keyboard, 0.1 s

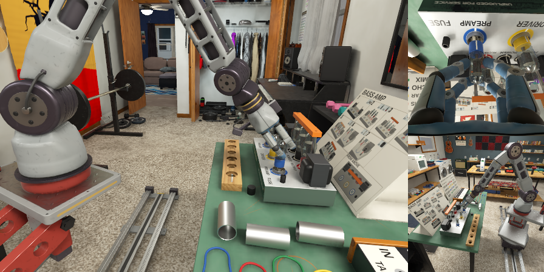R 231 259 625, 63 77 -1, 5 -2 100, 21, tips 18 -17 146, 18 20 146, -18 4 142, -18 -6 142. Camera 391, 0 34 94, 100 -1 0

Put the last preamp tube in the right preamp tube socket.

> f3 x15
